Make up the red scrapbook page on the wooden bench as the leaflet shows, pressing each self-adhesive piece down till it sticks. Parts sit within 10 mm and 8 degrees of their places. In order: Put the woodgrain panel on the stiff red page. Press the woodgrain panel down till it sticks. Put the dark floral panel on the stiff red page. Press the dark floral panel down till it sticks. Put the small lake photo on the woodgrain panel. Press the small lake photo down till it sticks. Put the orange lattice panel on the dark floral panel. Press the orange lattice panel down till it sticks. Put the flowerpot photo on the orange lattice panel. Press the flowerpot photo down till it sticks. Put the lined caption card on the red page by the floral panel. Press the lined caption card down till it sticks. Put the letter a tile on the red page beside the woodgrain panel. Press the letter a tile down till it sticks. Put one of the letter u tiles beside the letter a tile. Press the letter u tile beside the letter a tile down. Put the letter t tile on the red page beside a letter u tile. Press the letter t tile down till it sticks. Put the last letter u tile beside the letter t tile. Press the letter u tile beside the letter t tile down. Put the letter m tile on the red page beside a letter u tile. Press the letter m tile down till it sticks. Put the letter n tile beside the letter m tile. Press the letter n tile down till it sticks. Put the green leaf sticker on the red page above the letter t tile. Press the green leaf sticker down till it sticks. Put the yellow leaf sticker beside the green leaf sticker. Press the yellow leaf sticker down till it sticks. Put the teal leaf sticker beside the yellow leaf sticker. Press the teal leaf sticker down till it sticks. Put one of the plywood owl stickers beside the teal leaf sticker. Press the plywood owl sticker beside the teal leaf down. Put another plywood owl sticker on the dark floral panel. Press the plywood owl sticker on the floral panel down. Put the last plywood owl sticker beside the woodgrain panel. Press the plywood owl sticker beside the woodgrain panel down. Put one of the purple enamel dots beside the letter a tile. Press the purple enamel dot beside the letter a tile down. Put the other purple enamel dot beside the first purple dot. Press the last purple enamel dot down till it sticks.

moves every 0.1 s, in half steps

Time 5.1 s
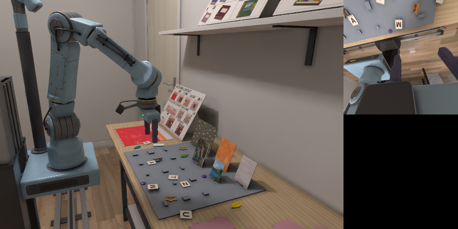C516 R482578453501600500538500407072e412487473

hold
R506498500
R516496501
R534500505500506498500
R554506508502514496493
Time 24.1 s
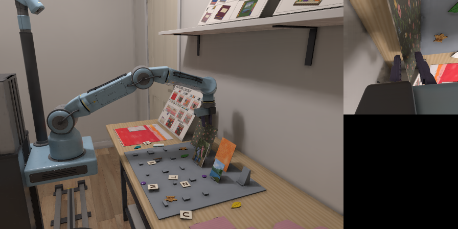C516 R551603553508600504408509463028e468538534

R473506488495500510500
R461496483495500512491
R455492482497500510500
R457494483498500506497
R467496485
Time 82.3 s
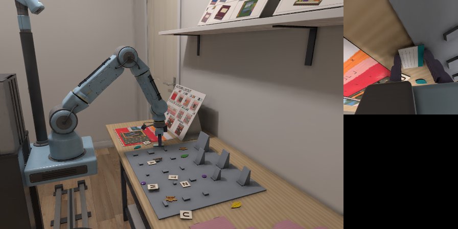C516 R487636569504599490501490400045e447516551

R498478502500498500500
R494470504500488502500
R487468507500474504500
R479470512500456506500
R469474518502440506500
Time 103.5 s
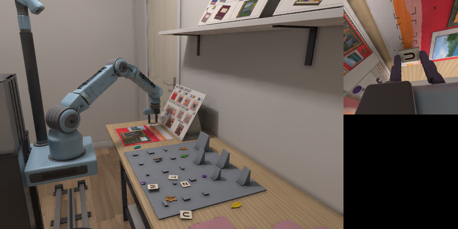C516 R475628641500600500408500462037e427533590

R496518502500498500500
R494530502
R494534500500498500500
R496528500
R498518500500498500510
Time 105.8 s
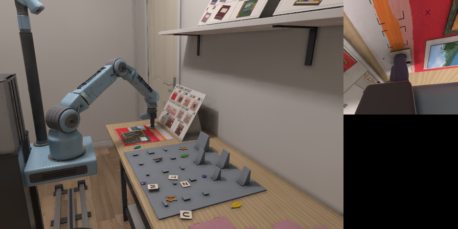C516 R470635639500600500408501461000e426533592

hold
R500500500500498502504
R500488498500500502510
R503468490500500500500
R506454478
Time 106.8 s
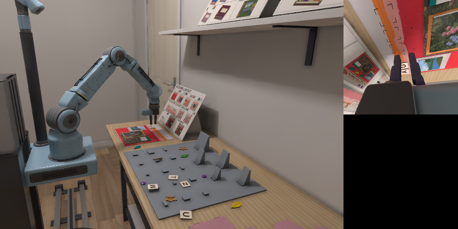C516 R476622613500600501406501465019e427517577

R529486382500510500514
R529492384498512502500
R529494382498512502507
R529496382500512500500
R529496380500512500507
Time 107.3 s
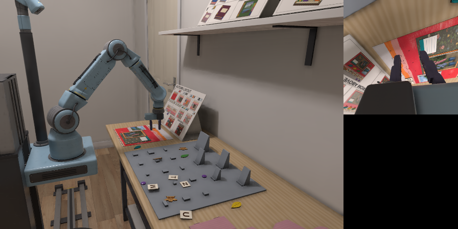C516 R484620581500600500403500475039e432509560

R529498380500512500500
R529500384500512500505e527490436
R529502384500512500500e527494436
R529502382500512500500e527496438
R527504384500512500500e527500440
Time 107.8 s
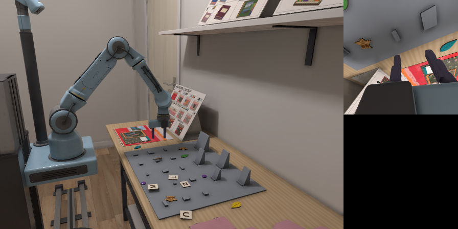C516 R493620548500600501401500487048e439506543

R527506384500512500500e527504440
R529506382498512502500e527510440
R531506380498512500500
R529508382500512500500
R529508384500512500500
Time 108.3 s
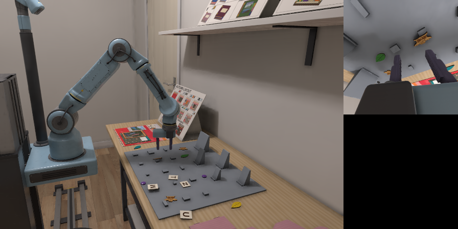C516 R501622516500600500400500498048e447509526

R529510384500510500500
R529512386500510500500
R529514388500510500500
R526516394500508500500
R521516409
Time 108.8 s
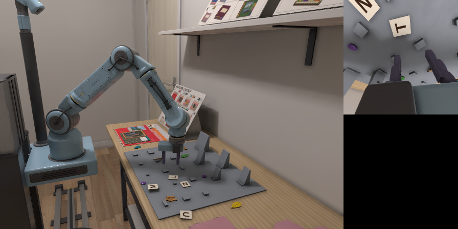C516 R509626486499600500400499506048e454516509

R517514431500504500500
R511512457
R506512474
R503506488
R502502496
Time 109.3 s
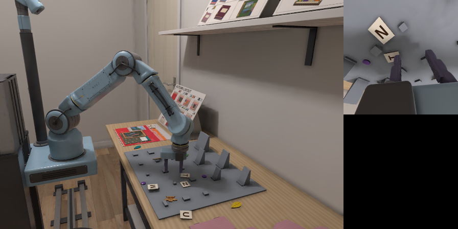C516 R511628477499600501400499507048e457521502

hold
hold
hold
R504496502
R512492505
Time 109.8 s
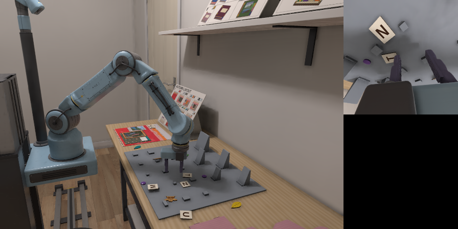C516 R512628477500600500400500507048e457521503

R525492508
R539496511
R545500512
R543504511
R531506508
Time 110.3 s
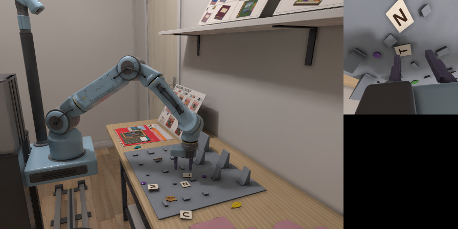C516 R522627480499600501400499507048e461526505

R519506508
hold
hold
hold
hold
R506510498
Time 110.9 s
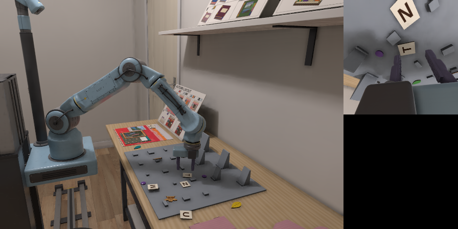C516 R523628481500600500400499507048e463527505

R510520499
R508528501e511518491
R504528500
R502526498
R502518500
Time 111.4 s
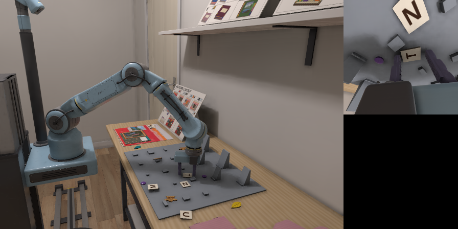C516 R525635481499600501400499507048e466532504

R500508500
hold
hold
R498502500500500500497
R498500500500500500479
R496498500
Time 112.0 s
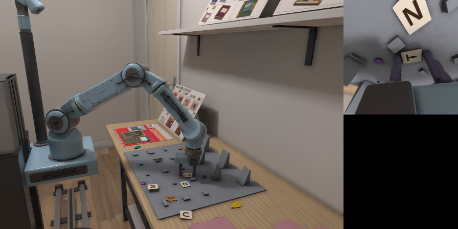C516 R525635481500600500400500507040e466532504

R496498502
R496500502
hold
R498500500
hold
hold
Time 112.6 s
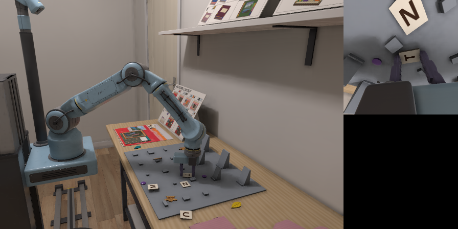C516 R524635481500600500400500507037e465532504

hold
R500490500
R500478502
R495464514
R490456531
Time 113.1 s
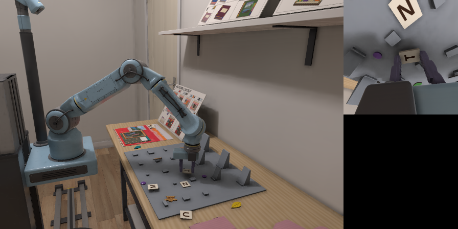C516 R523629483500600501400500507037e464529505

R481456561498496500500
R473464586498494500500
R468472606500492500500
R465478612500492500500
R465486616500490502500
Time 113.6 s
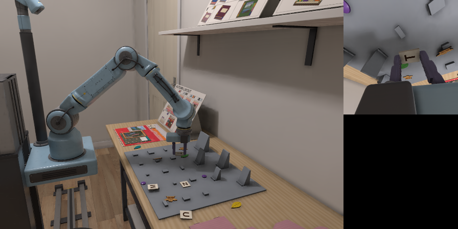C516 R515621509500600500400500501037e455517520

R463490617500488502500
R463492615500488500500
R463494615502488500500
R465496618502488500500e472486552
R465500616500488500500e474490552
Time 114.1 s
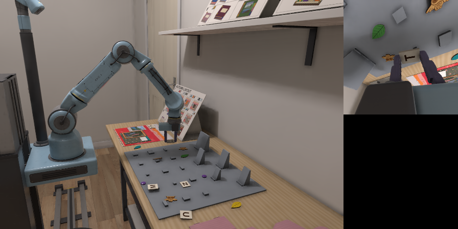C516 R505619541500600500401500490037e447511536

R463500615500488500500
R465502616500488500500
R465502618500486500500
R463504617500486500500
R463506617500488500500
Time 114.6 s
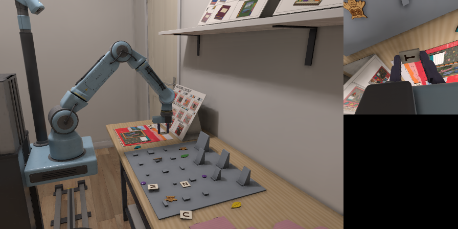C516 R495620573500600500402500478037e440511553

R465506616500488500500
R465508616500488500500
R465508616500488500500
R465510618502488500500
R465512618502490500500
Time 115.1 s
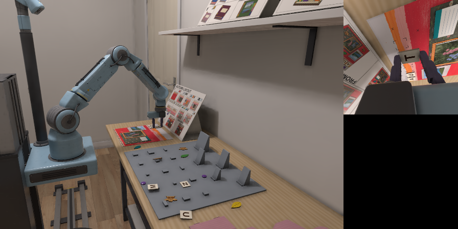C516 R485622605500600500406500467037e434516570

R465514610500492500500
R466516606500492500500e484536553
R473516588500492500500e489534541
R481514569e491530535
R486514545e494522526
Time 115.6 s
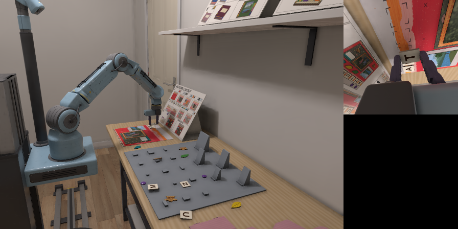C516 R477626628500600500408499462037e429525583

R492512525
R497506512
hold
hold
hold
R504510500
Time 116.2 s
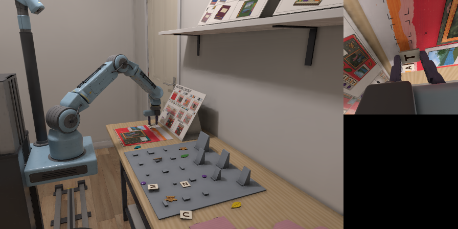C516 R476628631500600500408500462037e429527585

R508520501500498500500
R510532501
R508534503
R504530502
R502518500500500498510
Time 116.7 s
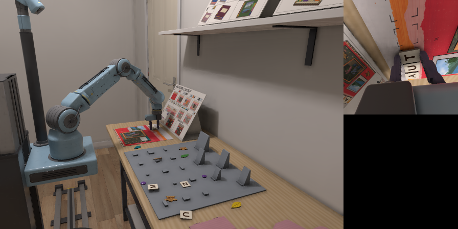C516 R478636631500600500408500461037e432533587

R500508498500500498507
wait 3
R500500500
hold
hold
R502492502
R500484502500500500460
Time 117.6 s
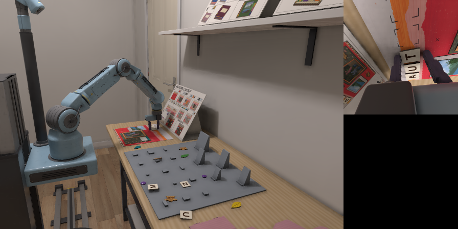C516 R478635631500600500408500461044e432533587

R486486497500500500460
R473496492500500500460
R476502494
R486508497
R496512498
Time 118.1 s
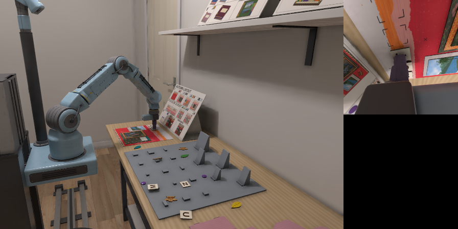C516 R473635630500600500408500461000e429530587

R500512500
R500508500
hold
hold
R500498500500500502510
R500486498
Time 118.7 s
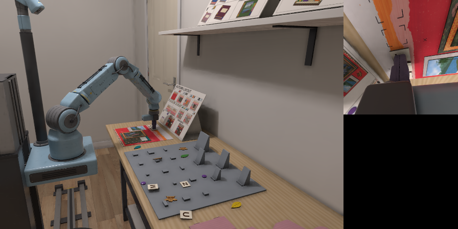C516 R473635630500600500408500461003e429530587

R503468490
R504454476
R510454449
R516460419500502500500
R520468397500506500500
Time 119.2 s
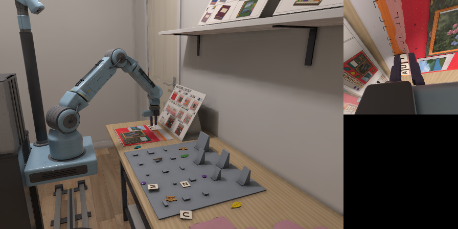C516 R476624616500600500407500462016e428520579

R519476385502508500505
R519482379502506500500
R521486379500506502509e520464427
R521490381500508502500
R521492379502508500507
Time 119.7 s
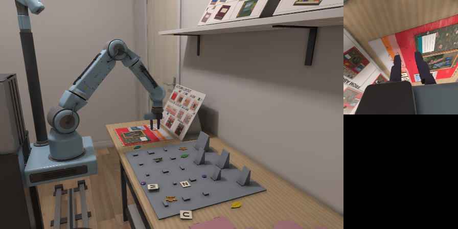C516 R482620583500600502405500469030e433509560

R519494379502508500500
R521498379500508502507
R521500379500510502500
R521500379502510502506
R521500381502508500500
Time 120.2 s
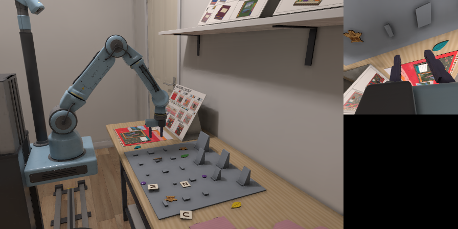C516 R488619550499600503403500477047e438504542

R522502377502510500500
R521502379500510502500
R521504379500510502500
R521506381502508500500e522508427
R521506379502508500503e520512423
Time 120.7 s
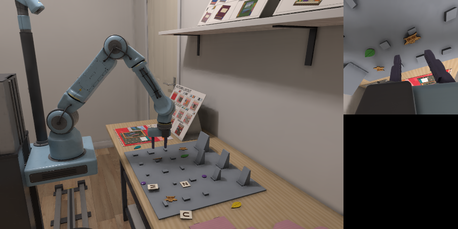C516 R494620517499600505401499485047e443505523

R521506379500508502503e520516429
R521508379500510502500
R523508381502510500500
R521508379502508500500
R521510379500506500500
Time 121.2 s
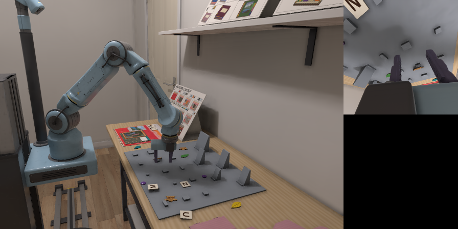C516 R501622484498600506400498493050e449511504

R521512381500506500500
R521514385500508500500
R521514391500506500500
R517516407500504500500
R514514429
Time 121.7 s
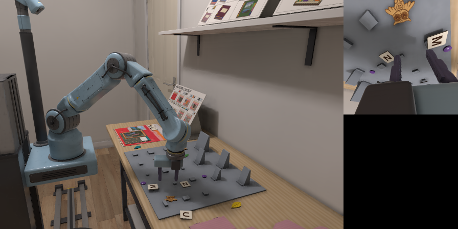C516 R506626455498600507400498498050e454521487

R510512453500502500500
R504512474
R501508488
hold
hold
hold
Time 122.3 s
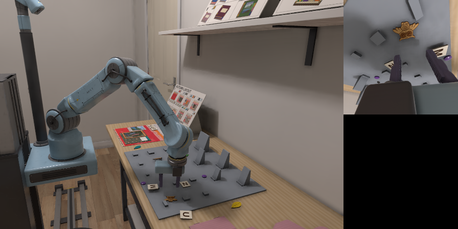C516 R507628450498600507400498498050e455526483

B500496500
B500485500
B500470500
B500456500
B500448500
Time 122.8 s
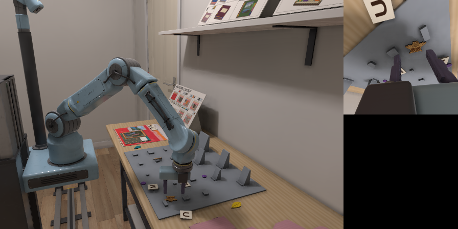C516 R512628437498600506400498498050e459525472

B500446500
B500450500
B500459500
B500473500
R500498502 B500488500
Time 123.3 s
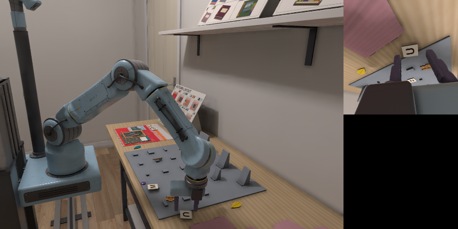C516 R521628416498600507400498498050e469526450

hold
hold
hold
hold
hold
R500504502504500502500
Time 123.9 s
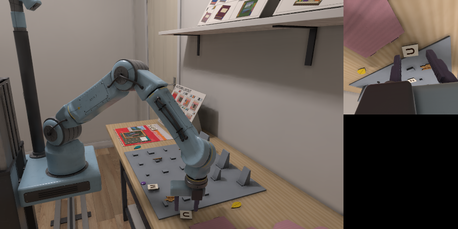C516 R521628417498600507400498498050e469526449

R500510506508500503500
R499522508512502505500
R499528510514502505500
R499530508510502505500
R500522506
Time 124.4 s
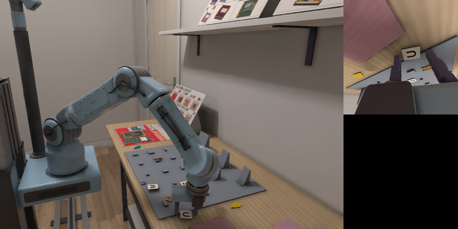C516 R520634419494599516400494499050e471531445

R500518504
R498512502
hold
R500502502
hold
hold
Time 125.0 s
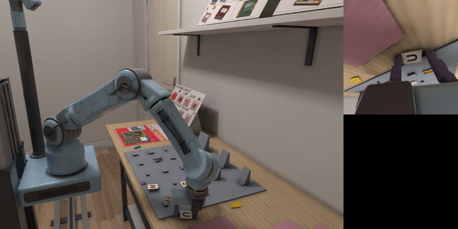C516 R520636419494599516400494499050e472532445

R500500500500500500497
R500498500500500500478
R498498500
R496498500
hold
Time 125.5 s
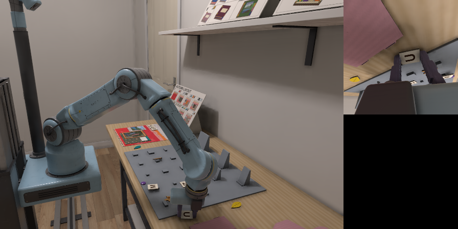C516 R520636419494599516400494499037e471532445

R498500500
R498500500
hold
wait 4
R500500502
hold
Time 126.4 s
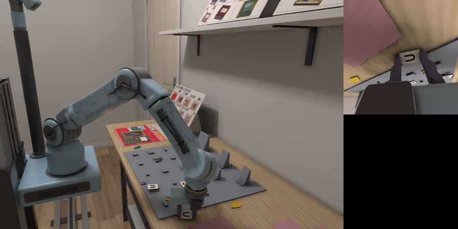C516 R519636419494599516400494499037e471531445

hold
hold
R500490498
R500476500
R497460514
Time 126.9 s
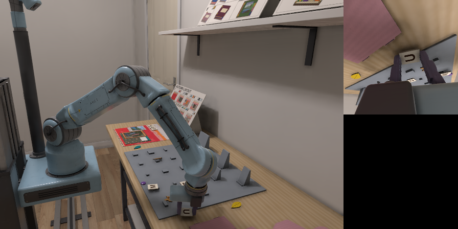C516 R519632420494599516400494499037e470530446

R493452534
R489452565500498500500
R483456595500496500500
R479466613498494498500
R477474621498494498500
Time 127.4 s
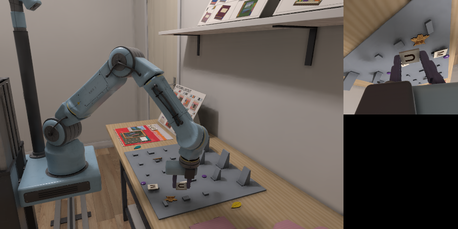C516 R515621442495599515400495496037e465516459

R476482625498494500500
R478486625498494500500
R478488625498492498500
R476492623498492498500e477472562
R476494625498492498500e479478563
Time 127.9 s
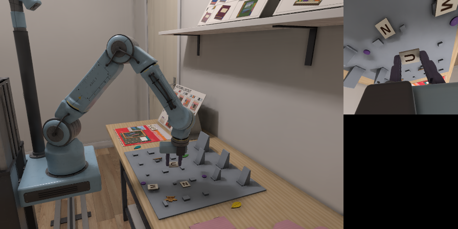C516 R509618476495599512401497490037e458506478

R478496627496492498500e481482567
R478498625496492498500e481488569
R478498623498492498500
R478500623498492498500
R478500623496492498500
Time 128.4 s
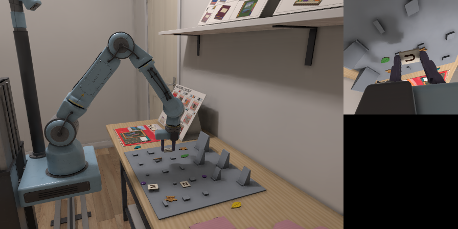C516 R502617510497600509402498483037e453503497

R478502625496492498500
R478504625498492498500
R478504625498490500500
R478504623496490500500
R478506623496492498500
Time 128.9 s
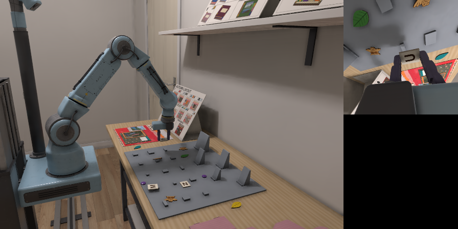C516 R496618545497600505403499475037e448506518

R478506625498492498500
R478508625498492498500
R478508625498492498500
R478510625498492498500
R478510623498494498500e485542567
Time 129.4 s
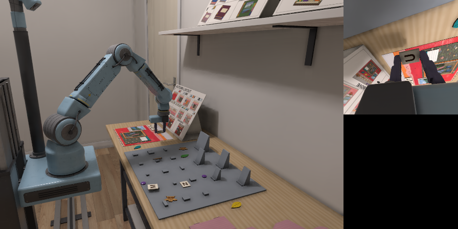C516 R490621579499600503405500468037e442514538

R478512625498494498500e485548567
R478512625498494498500e485554569
R479514621498494498500e485560567
R481516615498494498500e487566563
R482516599
